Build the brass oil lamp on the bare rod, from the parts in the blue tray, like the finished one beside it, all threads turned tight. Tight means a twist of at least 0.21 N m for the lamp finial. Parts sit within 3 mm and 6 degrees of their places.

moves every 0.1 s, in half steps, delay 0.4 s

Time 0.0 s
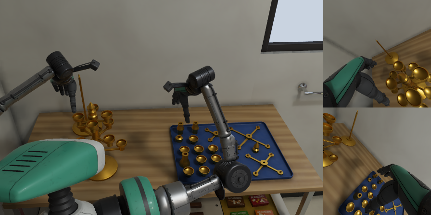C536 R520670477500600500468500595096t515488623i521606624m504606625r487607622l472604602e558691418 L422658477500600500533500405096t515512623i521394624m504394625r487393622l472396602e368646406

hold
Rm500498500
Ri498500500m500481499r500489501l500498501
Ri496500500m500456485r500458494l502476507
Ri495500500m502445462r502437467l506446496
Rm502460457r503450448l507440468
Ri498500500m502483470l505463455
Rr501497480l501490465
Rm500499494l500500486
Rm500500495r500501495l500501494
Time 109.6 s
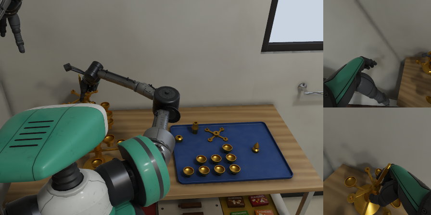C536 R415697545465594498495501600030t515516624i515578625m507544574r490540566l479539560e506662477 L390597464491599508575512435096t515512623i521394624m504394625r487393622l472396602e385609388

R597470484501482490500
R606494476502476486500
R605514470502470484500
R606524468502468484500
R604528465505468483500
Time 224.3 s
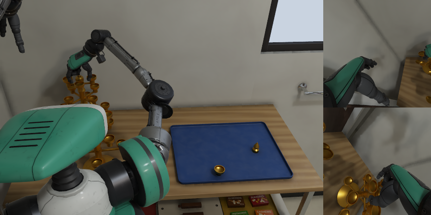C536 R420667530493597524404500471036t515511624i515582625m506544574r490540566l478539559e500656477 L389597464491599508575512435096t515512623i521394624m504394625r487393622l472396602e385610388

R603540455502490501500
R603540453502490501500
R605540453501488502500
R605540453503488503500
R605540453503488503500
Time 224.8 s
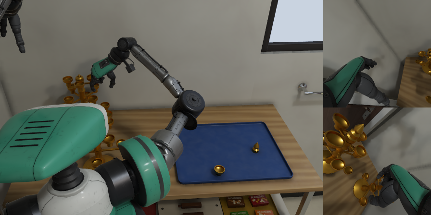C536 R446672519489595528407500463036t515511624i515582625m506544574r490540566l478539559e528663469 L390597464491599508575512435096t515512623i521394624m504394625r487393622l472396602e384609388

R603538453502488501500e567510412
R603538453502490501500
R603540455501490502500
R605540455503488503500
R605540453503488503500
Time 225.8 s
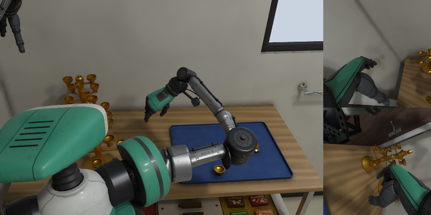C536 R499692495479592533416500446036t515511624i515582625m506544574r490540566l478539559e562668424 L390597464491599508575512435096t515512623i521394624m504394625r487393622l472396602e385610388

R605540453501488502500
R605540455502490501500
R604540457504490501500
R602538457503490503500
R600542456501490502500e498496483
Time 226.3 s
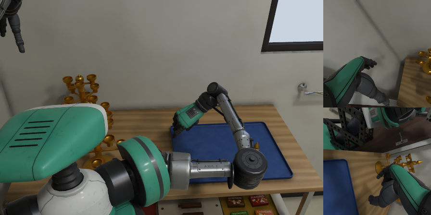C536 R525702483473590533422499438036t515511624i515582625m506544574r490540566l478539559e564672405 L390597464491599508575512435096t515512623i521394624m504394625r487393622l472396602e385609388

R593554460502490501500e499486489
R579566465502492501500e501492498
R551564478500494500500
R523552492
R506532500
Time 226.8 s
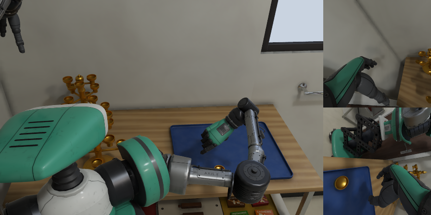C536 R551713471467588534427499431036t515511624i515582625m506544574r490540566l478539559e564673396 L390597464491599508575512435096t515512623i521394624m504394625r487393622l472396602e385609388

R500512500
hold
hold
R498516499
R498534499501500498500t500503500i500497500
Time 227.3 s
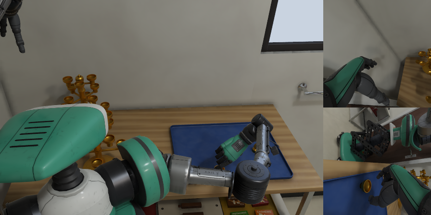C536 R563727466464588533431499428036t515511624i515582625m506544574r490540566l478539559e564673396 L390597464491599508575512435096t515512623i521394624m504394625r487393622l472396602e385609388

R498542499t500509500i500491500
R498536499t500512500i500488500
R500522500t500503500i500497500
Rt501507499i501493499m500500498r500501498l501500499
Rt501514497i502486497m500500497r500500497l501500497
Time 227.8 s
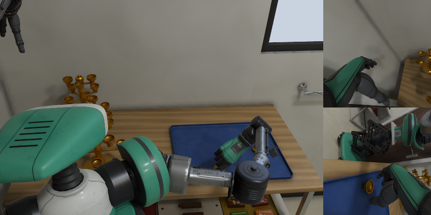C536 R562729466465588533431499428036t515511624i515582625m506544574r490540566l478539559e563674396 L390597464491599508575512435096t515512623i521394624m504394625r487393622l472396602e385609388

Rt501518496i502482496m500500497
Rm500500497r500500497l501500497
Rt501519496i502480495m500500497r500500497
Rt502519496m500500497l501501498
Ri503481495m500500497r500500497l500500498
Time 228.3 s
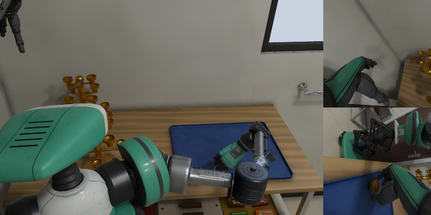C536 R562736466466588533431500428023t515520624i515572625m506544573r490540564l479539558e563676397 L390597464491599508575512435096t515512623i521394624m504394625r487393622l472396602e385609388

hold
Rm500500497r500501497l500500498
R498496499
R493480502500502500500m500500497r500501498l500501498
R483458510
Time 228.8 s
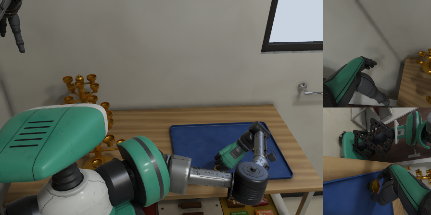C536 R562736466466588533431500428022t515521624i515572625m507544567r490540560l479540554e563676396 L390597464491599508575512435096t515512623i521394624m504394625r487393622l472396602e385609388

R459444522500506500500
R435438537500508500500m500501499r500502499l500501499
R419440547500510500500
R414444552500510500500
R412446551499512502500
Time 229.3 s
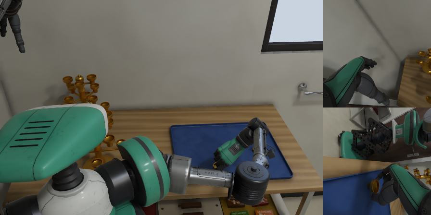C536 R560730467466588533430500429022t515521624i516572625m507544564r490541557l478540551e563675396 L390597464491599508575512435096t515512623i521394624m504394625r487393622l472396602e385609388

R413446549501512502500
R412446551501510502500
R412446551502510501500
R412448551500512500500
R412448551502512501500
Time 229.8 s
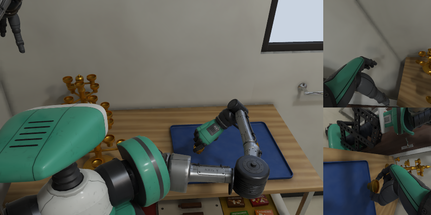C536 R539715480470588536423500436022t515521624i516572625m507545563r490543556l478541551e564672399 L390597464491599508575512435096t515512623i521394624m504394625r487393622l472396602e385609388

R412446551501510502500
R410446551501510502500
R412446551502512501500
R412448551502512501500
R412448551502512501500
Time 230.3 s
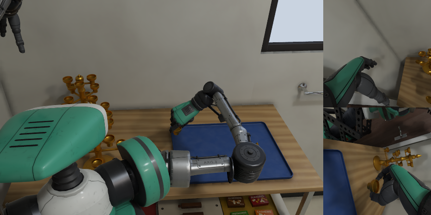C536 R516702494474588539417500444022t515521624i516572625m507545563r490543556l478541551e564670411 L390597464491599508575512435096t515512623i521394624m504394625r487393622l472396602e385609388

R412446551502510501500
R412446551502510501500
R412446551501512502500
R412448551501512502500
R412448551502512501500
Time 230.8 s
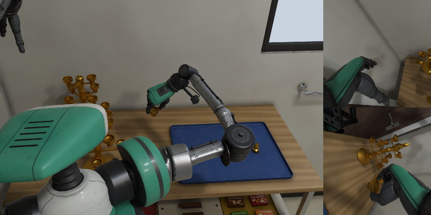C536 R494688507478589541412500452022t515521624i516572625m507545563r490543556l478541551e560667430 L390597464491599508575512435096t515512623i521394624m504394625r487393622l472396602e385609388

R410450551502512501500
R410452553502512501500
R409456555502510501500e422480568
R407460554502512499500e418472559
R407462554502512499500
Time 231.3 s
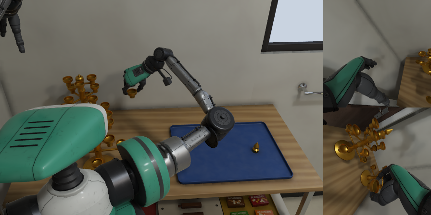C536 R471674521481589543408500461022t515521624i516572625m507545563r490543556l478541551e548666452 L390597464491599508575512435096t515512623i521394624m504394625r487393622l472396602e385609388

R407468556502512501500
R404472558502512501500
R404476558502512501500
R404478558504512499500
R404484558504512499500
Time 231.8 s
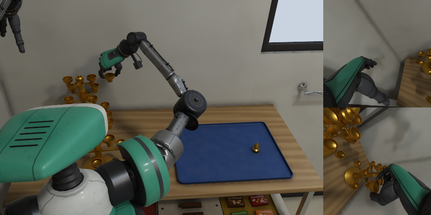C536 R447664535486589544405500470022t515521624i516572625m507545563r490543556l478541551e527661470 L390597464491599508575512435096t515512623i521394624m504394625r487393622l472396602e385609388

R409500555504512499500
R421520550502512501500
R450536534
R479542517e489508501
R500528508504502499500e513508505
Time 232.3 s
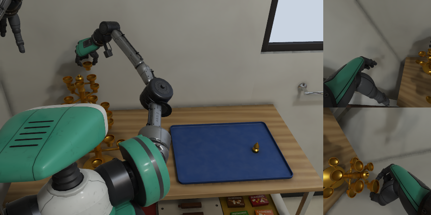C536 R422659550491589545402500480022t515521624i516572625m507545563r490543556l478541551e497654477 L390597464491599508575512435096t515512623i521394624m504394625r487393622l472396602e385609388

hold
hold
hold
R500512500
R501522502
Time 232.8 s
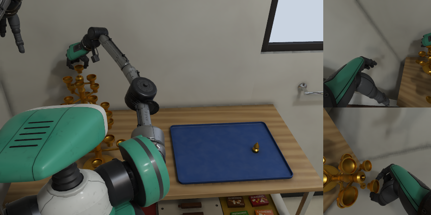C536 R413667556493588546401500485022t515521624i516572625m507545563r490543556l478541551e484653477 L390597464491599508575512435096t515512623i521394624m504394625r487393622l472396602e385610388

R503526505499500502500
R499520502
R500518500
R502516499t503520495
R502510499
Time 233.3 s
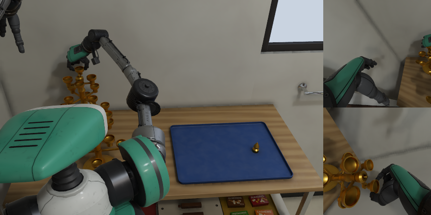C536 R413669556493588547401500485022t515521624i516572625m507545563r490543556l478541551e485654477 L390597464491599508575512435096t515512623i521394624m504394625r487393622l472396602e385610388

hold
hold
hold
R502500501t501515497i501486497
Rt500505499i500495499
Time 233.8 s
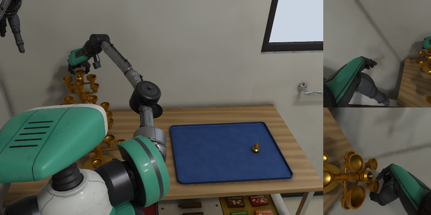C536 R413673557492588547401499485022t516521624i516572625m507545563r490543556l478541551e487657478 L390597464491599508575512435096t515512623i521394624m504394625r487393622l472396602e385610388

Rt500499500i500501500
hold
Rt500498500i501501500
Rt500498500i500502500
Rt500494500i500505500m500500502r500499501l500499501
Rt499493500i500508500m500499506r500497503l501497503
Ri500506500r500498506l500499504
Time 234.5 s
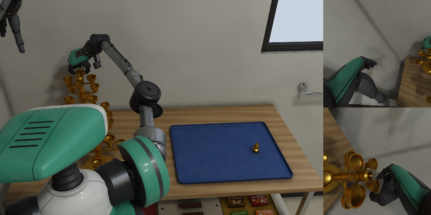C536 R414673557492588547401499485025t517520624i515574625m507545563r490543556l478541551e487657478 L390597464491599508575512435096t515512623i521394624m504394625r487393622l472396602e385610388

Rm500500506r500499504l500499503
Rm500500506r500500503l500501504
Rr500500502
Rr500500502l500500503
Rr500500502
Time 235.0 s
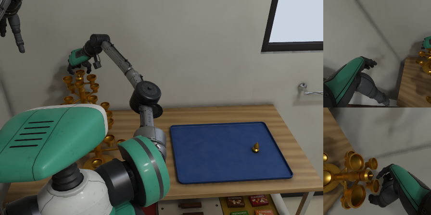C536 R414674557492588547401499485035t516513624i515582625m507544568r490540559l478539553e487657478 L390597464491599508575512435096t515512623i521394624m504394625r487393622l472396602e385610388

Rr500500502
Rr500500502l501500501
Rr500500502l501500501
R501496498
R501484498
R502470499
R507468496
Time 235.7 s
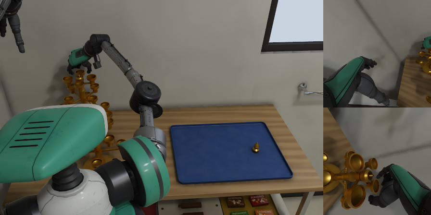C536 R414674557492588547401499485036t516512624i515582625m506544574r490540565l478539559e487657478 L390597464491599508575512435096t515512623i521394624m504394625r487393622l472396602e385610388

R512476495500502500500
R509486496
hold
hold
hold
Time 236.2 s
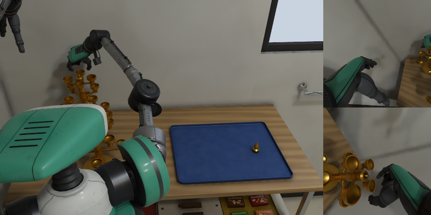C536 R414669556492588547401499485036t516512624i515582625m506544574r490540566l479539559e487655478 L389597464491599508575512435096t515512623i521394624m504394625r487393622l472396602e385610388

Rt499499500i500501500m500500501
Rt499494501i501507501m499501512
Rt500486501i504512501m498514535
Rt500481499i506519499m499537546
Rt500483498i506513499m501557536
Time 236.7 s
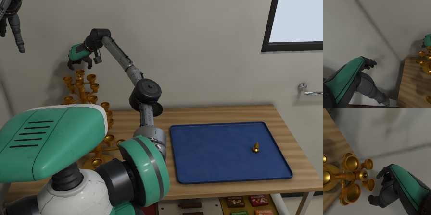C536 R415667556493588547401499486036t515512624i515582625m506544574r490540566l479539559e488655478 L390597464491599508575512435096t515512623i521394624m504394625r487393622l472396602e385610388

Ri505510498m502546516
Rm501528502
hold
Ri500501500m500504499
hold
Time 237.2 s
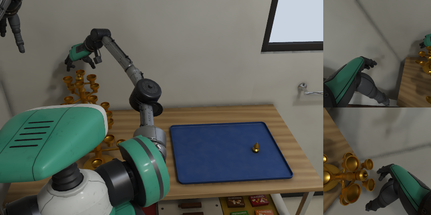C536 R415667556493588547401499486091t515490623i522602625m506589626r490540566l479539559e488655478 L390597464491599508575512435096t515512623i521394624m504394625r487393622l472396602e385610388

hold
hold
R522494493498506499500
R547488486496514499500
R578482479494522498500
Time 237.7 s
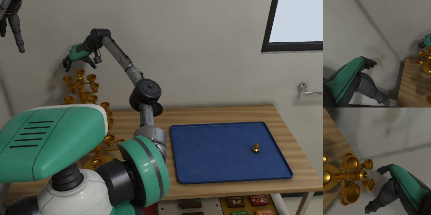C536 R415667556493588547401499486096t515488623i524606624m506606625r490540566l479539559e488655478 L390597464491599508575512435096t515512623i521394624m504394625r487393622l472396602e385610388

R596478473494526500500
R607476470492528500500
R608476468492530500500e593496477
R608476468492530500500
R608476468491530502500t500507501i500497501m500497500
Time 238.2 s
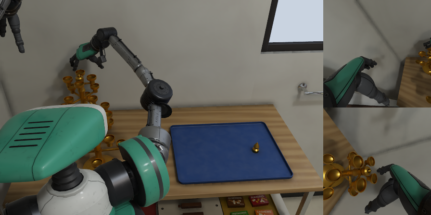C536 R427665553499589545400500497096t515488623i524606624m506606625r490540566l479539559e497655478 L390597464491599508575512435096t515512623i521394624m504394625r487393622l472396602e385610388

R610478469489530501500t500513501i500492501m500491500
R609480471491530502500t500516501i500489501m500488500
R609492471491530502500t500513500i500488500m500488500
R610506469491530502500t500513500i500489500m500488500
R607522470491530502500t500514500i500489500m500488500
